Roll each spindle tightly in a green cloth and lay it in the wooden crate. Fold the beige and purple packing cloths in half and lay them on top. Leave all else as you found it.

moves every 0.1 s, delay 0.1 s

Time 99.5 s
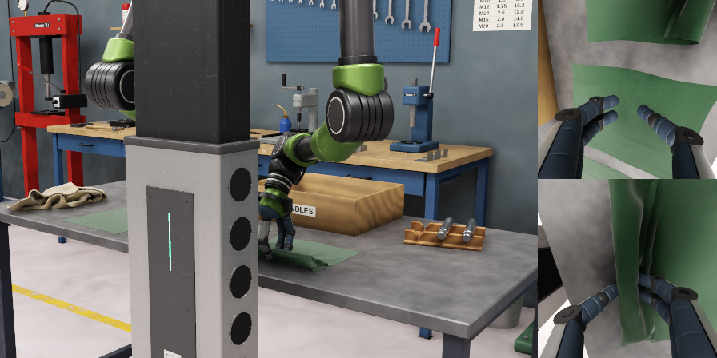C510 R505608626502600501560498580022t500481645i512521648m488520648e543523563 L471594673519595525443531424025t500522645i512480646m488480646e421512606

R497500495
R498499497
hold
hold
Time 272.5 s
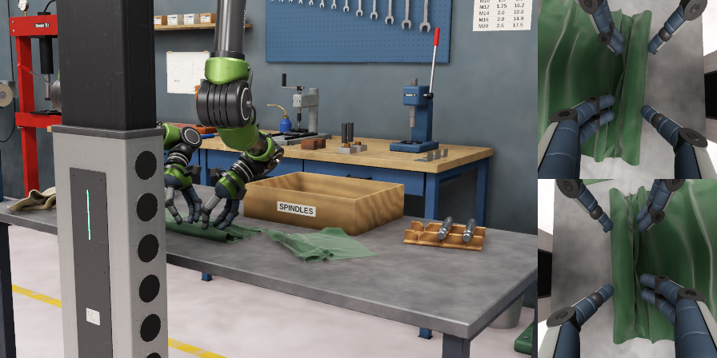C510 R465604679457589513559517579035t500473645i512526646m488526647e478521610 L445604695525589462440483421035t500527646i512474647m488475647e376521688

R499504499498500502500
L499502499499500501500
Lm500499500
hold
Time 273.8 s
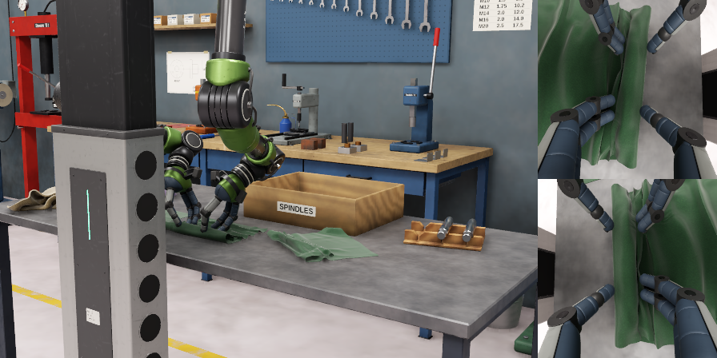C510 R464606678454588510559521578031t500475645i512524647m488523647e478522612 L445606695522589459441479422031t500525646i512476647m488476647e378522689

R498501497496500502500t500503499i500498499 L498501497497500503500t500496499i500503499m500504499
R498501498t500512496i500491497m500490497 L498501497t500488496i500510497m500510497
R498501498t500504499i500497499m500496499 L498501497499500501500t500495499i500504499m500504499
Rt500511497i500491498m500491497 Lt500492497i500507498m500507498
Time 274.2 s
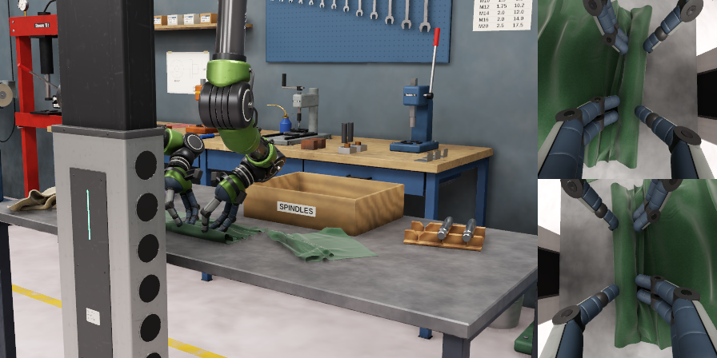C510 R464606678453588507558525577017t500483643i512517645m488518646e478522614 L444606694520588456442475423016t500517644i512483645m488482646e379522690

Rt500497502i500503502m500500501 Lt500497499i500502500m500504499
Rt500501501i500501501m500497500 Lt500502501i500498501m500501500
Rt500501500i500501501m500496499 Li500496502
hold
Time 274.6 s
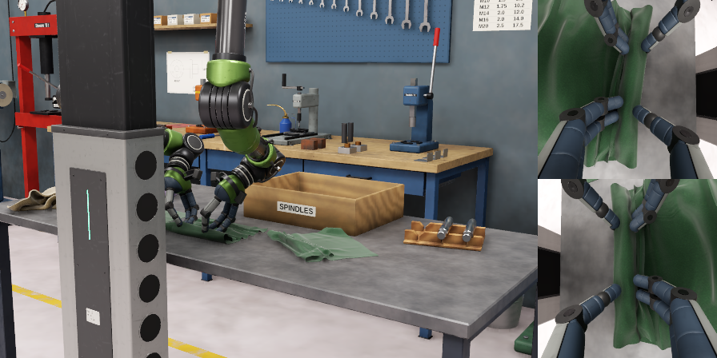C510 R464606677452588507558526577017t500483645i512517646m488518646e478522614 L444606694520588456442474423016t500517644i512485645m488482646e379522690

Ri500499500m500497499
R499500499t500501500i500501500m500497500 Lt500501500m500500501
Rt500500501m500498500 Li500499500
Rt500499501i500502501m500498500 L499500499500500499500
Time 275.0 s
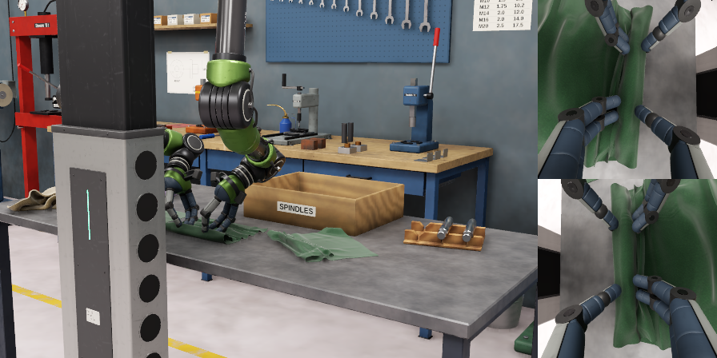C510 R463606677452588507558526577017t500483644i512516646m488518647e478522614 L444606694519588456442474423019t500518645i512483646m488481647e379522690

R498499498502500499500t500497501i500504501m500501500 L498499498501500498500t500503501i500497500m500499500
R497499496t500494500i500506501m500504500 L497498497502500498500t500505501i500495500m500497500
R496499495503500499500t500494500i500506500m500505500 L496498496t500505500i500495500m500496499
R495499495502500499500t500495500m500505500 L496499495502500499500t500504500m500496499
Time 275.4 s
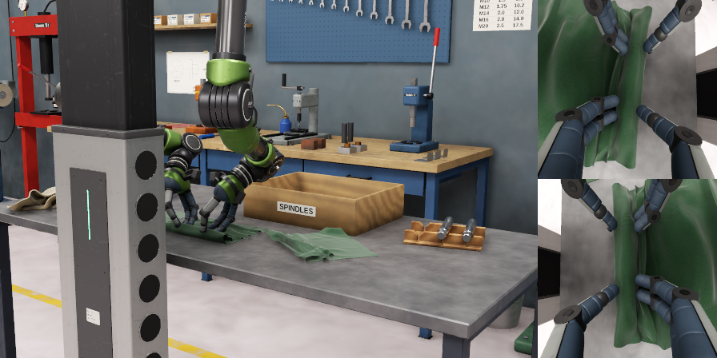C510 R463606677453588508558524578022t500480646i512519647m488519647e478522613 L444606693521588457441476423024t500521645i512480646m488479647e378522689

R495500495m500504500 L496499495
R496500495 L496500495
R497500496 L497500496
R497500496 L497500496
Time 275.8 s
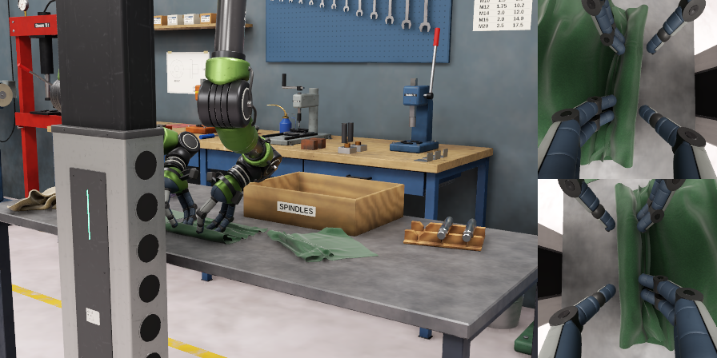C510 R462606675454588509558522578032t500475646i512523646m488525647e478521610 L442606692521588458441478422031t500525645i512477647m488475646e376521688

R497500497m500499499 Lm500501500
L498500497
Rm500498500 Lm500502500
Rm500498500
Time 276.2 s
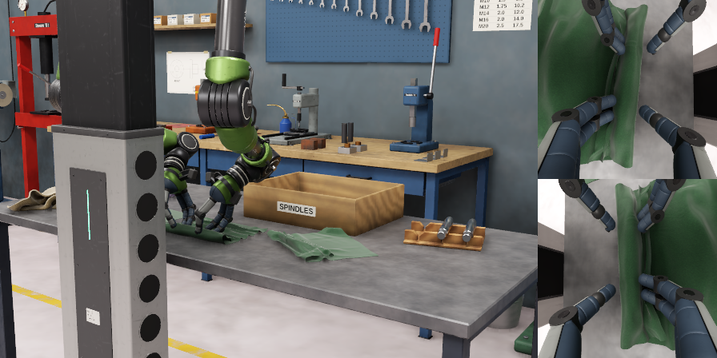C510 R461606674454588509558522578032t500475646i512524646m488526646e478521609 L442606691522588458441478422031t500525645i512477647m488475646e375521688

Rm500497500
Lm500502500
Rm500497500 Lm500502500
Lm500502500
R501500501502500498500 L501500501502500498500m500502500
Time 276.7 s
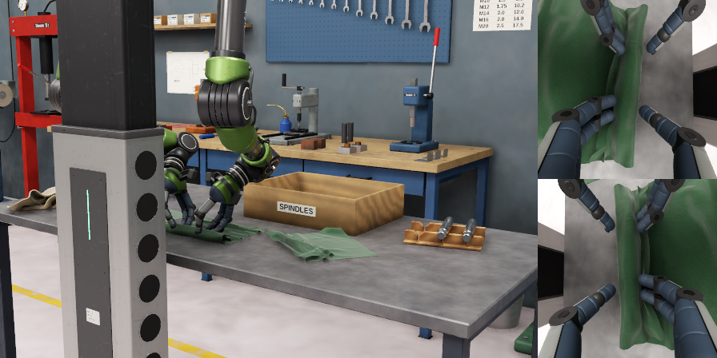C510 R461606674454588509558522578031t500475646i512524646m488524647e478521609 L442606691522588458441478422031t500525645i512477647m488476647e375521687

R503500502503500497500 L502500502504500497500
R504500503504500497500 L503500503504500497500
R504499504504500498500m500501500 L503499504504500497500m500499500
R504498505503501498500 L504498505m500499500
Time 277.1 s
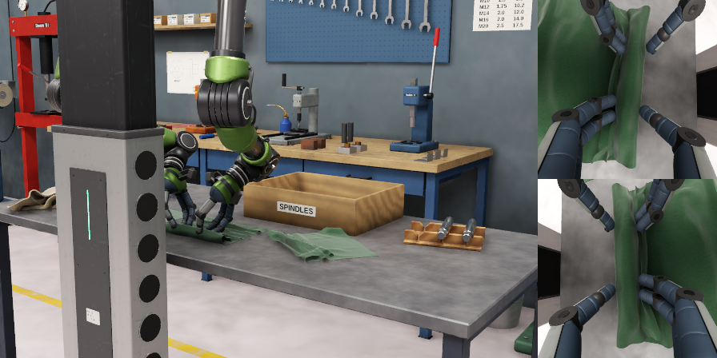C510 R462606675456589511559519579030t500475646i512524646m488522647e478521608 L442606691524589461441481422030t500525645i512477647m488478647e373521687

R504496506503500498500 L504496505503500498500
R505495506502500498500 L505495505
R505495506 L505495506502500499500
R505496506501500499500 L505496506
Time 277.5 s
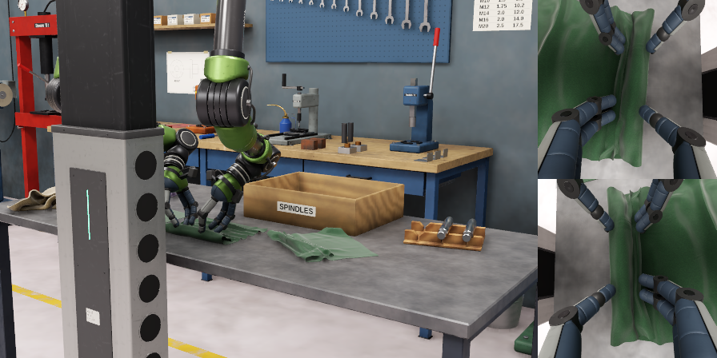C510 R463605677458589514559515579031t500475646i512524646m488523647e477520608 L443605693525590464440485421030t500525645i512477647m488477647e373521687

R505497507 L506497507
R505499507 L505499506
R505500506 L505500506
R504501505 L504501505
